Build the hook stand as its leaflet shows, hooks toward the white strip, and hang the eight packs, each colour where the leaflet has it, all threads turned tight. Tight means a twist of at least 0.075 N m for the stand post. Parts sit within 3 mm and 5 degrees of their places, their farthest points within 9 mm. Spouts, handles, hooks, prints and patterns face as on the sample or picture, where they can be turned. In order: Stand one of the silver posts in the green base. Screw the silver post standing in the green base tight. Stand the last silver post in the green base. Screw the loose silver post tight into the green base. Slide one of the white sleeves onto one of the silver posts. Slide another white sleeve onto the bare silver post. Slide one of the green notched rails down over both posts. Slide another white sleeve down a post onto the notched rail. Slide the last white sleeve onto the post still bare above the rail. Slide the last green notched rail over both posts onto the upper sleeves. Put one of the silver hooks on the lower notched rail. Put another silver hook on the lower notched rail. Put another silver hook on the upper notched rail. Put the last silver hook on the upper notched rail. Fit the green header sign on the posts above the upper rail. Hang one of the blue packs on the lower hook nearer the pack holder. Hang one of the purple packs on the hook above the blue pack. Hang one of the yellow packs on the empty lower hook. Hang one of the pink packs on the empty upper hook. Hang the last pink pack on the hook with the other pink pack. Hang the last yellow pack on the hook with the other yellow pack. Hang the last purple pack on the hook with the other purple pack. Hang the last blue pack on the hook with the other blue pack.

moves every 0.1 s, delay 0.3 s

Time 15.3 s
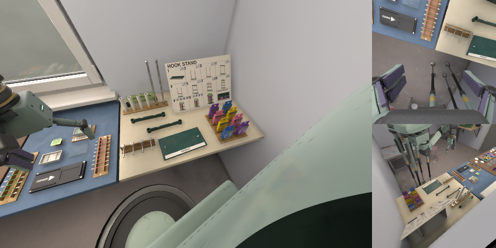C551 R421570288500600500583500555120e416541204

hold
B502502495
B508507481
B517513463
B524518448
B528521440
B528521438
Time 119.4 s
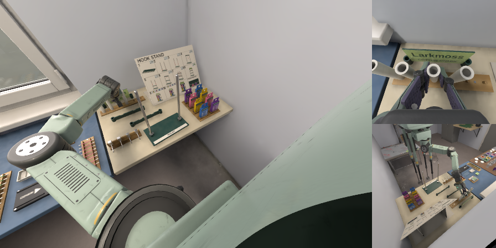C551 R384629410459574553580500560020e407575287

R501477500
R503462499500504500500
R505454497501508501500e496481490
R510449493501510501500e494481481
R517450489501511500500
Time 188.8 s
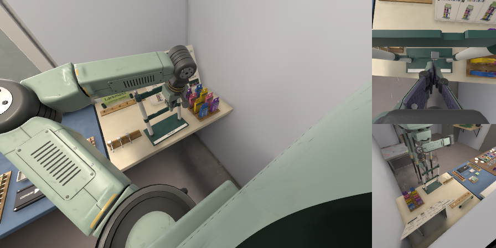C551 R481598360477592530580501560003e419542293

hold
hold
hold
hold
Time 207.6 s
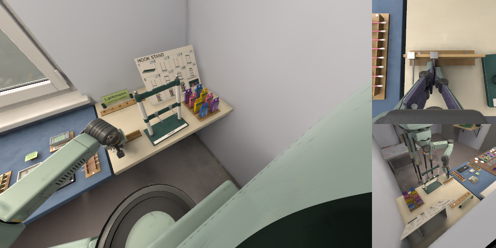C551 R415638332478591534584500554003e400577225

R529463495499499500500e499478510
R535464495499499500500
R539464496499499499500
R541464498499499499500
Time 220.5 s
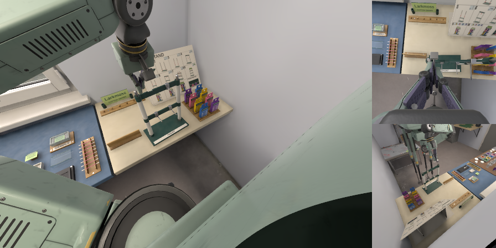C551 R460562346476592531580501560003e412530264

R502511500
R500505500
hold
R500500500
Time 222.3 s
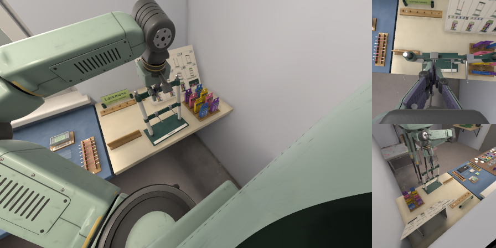C551 R467575350477592531580500561003e412535275

R500506500
R500505500
R500504500
hold
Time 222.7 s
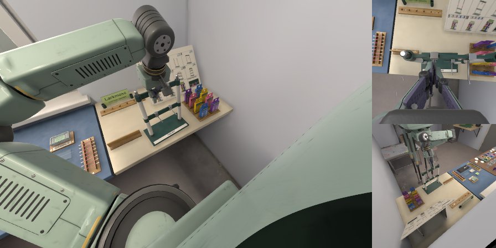C551 R467577350477592531579499561003e412536274

R500500500
hold
hold
hold
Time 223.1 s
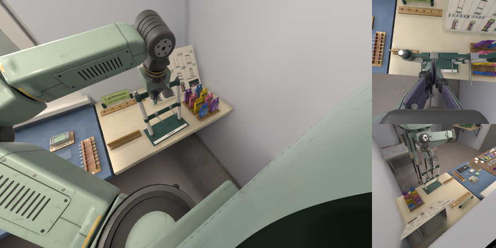C551 R467578350477592532579499561003e411537275

hold
hold
R501500499
hold
R501500499
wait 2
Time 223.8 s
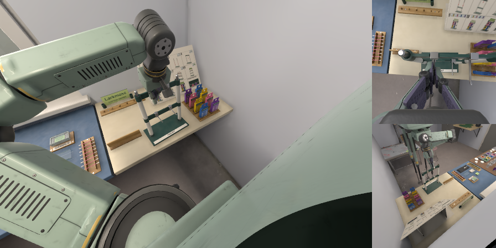C551 R467578350477592531579499561003e411537274

R500500499500500500510
R500500499500500500509
R500500500
hold
hold
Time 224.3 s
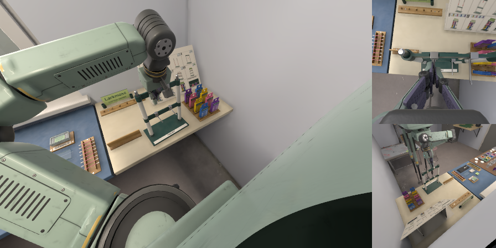C551 R467578349477592531579499561006e411537274

hold
R502491497
R504481495
R503470495
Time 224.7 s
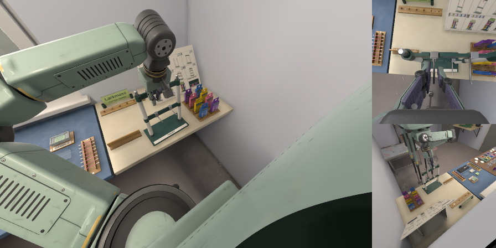C551 R467578349477592531579499561015e411537274

R502464498
R501469499
R501477500
R500488500
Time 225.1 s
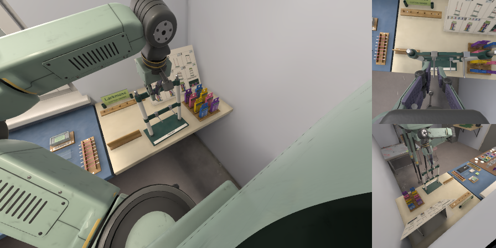C551 R468569348477592531580499561015e413534274

hold
R499500500
hold
hold
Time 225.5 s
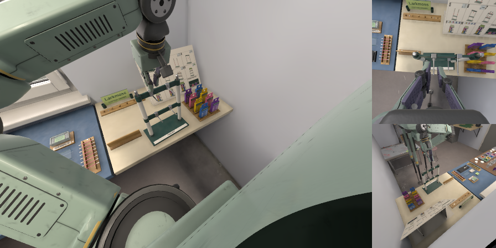C551 R468561347477592531580499561015e415530274

R500500500
B503498500
B511493500
B522486500
B534479500
B543473500
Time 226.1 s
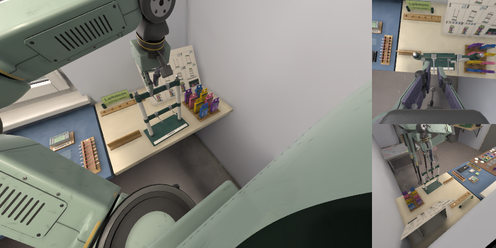C550 R468561348477592531579499561015e415530273

B550469500
B553467500
B554467499
B552468499
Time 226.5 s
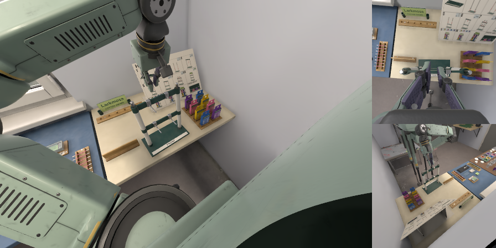C550 R468561348477592531579499561015e415530271

B546471500
B538476500
B527483500
B515490500
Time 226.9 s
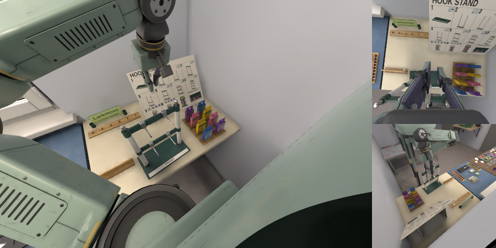C551 R468561347477592531579499561015e415530270

hold
hold
hold
hold
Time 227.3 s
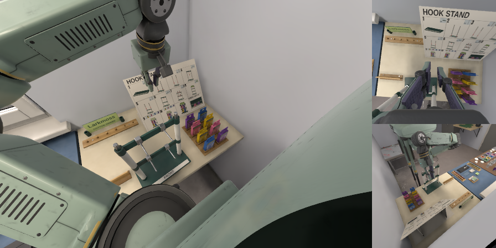C551 R468561347477592531579500561015e415530273

hold
hold
R492505501500497499513
R482511503500494497500
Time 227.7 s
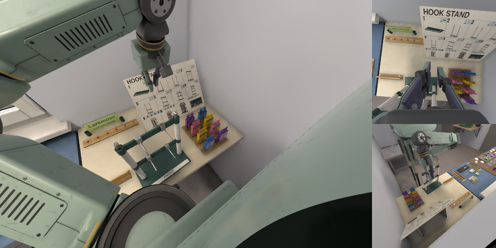C551 R468561347477592531579499561015e415530273

R470517505499490495500
R463520506499487494500
R458524507499484494500
R456525507499483493500
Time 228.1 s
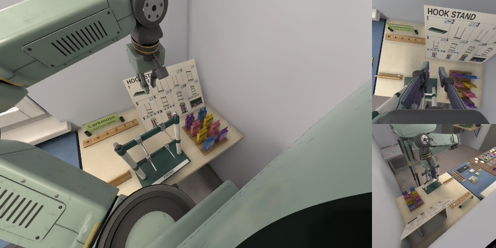C551 R463564348478593530576497565026e413531272

R458524507499483493500
R458523507499483493500
R459522506500483493500
R460522506500483493500
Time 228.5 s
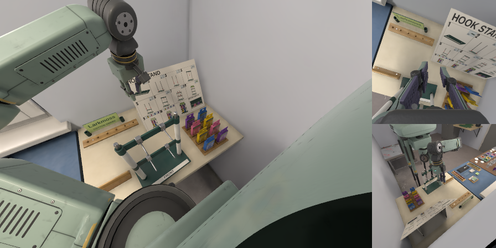C551 R445574351481595523558492581028e408539267

R460521506499483493500
R461521507499483493500
R462520506499484493500
R461520505499483493500
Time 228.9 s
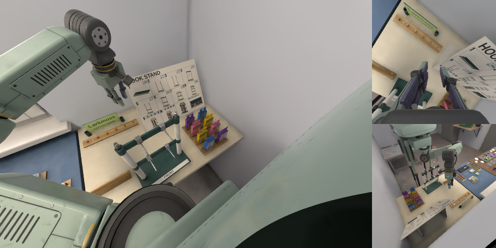C551 R428584354487598518535488593028e404547262

R462520505499483493500
R463520506499483493500
R465519506499484493500
R466519506499484493500
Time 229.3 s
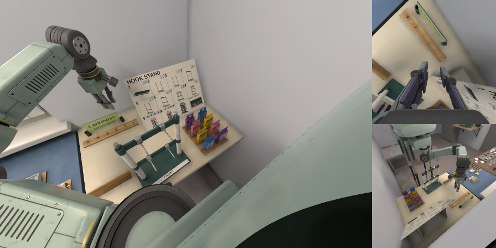C551 R411592357494599513509488599028e402553262

R466519506499483493500
R467520505499484493500
R467520505499484493500
R469521505499483493500
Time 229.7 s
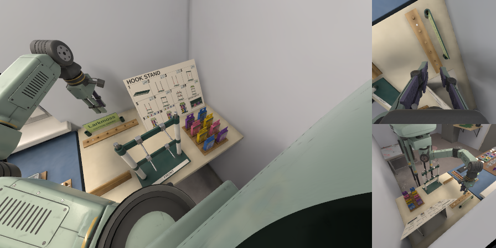C551 R396601359502599510484490598028e401558264

R472523506499483493500
R475525505499485493500
R483523505500487495500
R492519504500490497500
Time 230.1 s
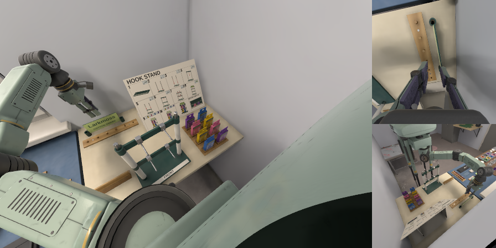C551 R382609361511599510459495591028e401564269

R499513502500495499500
R500508501
R501504500500500500500
hold
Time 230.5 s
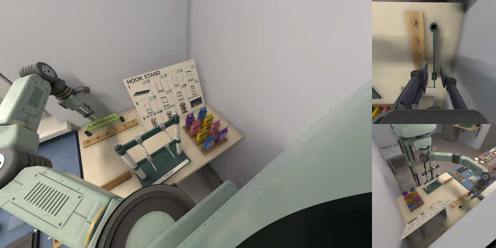C551 R376618363517598512444500583028e402569273

R500500500
hold
hold
hold
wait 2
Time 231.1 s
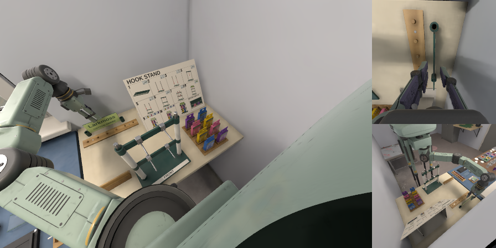C551 R377620363517598512444500583028e402571273

R500500499
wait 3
R501506501
R502513502500500500490
R503519503
R503520503
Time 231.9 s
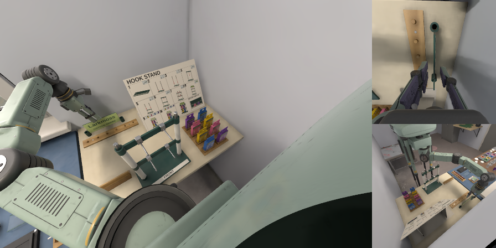C551 R377620363517598512444500583028e402571273

R503518503
R503514502
R502508501
hold
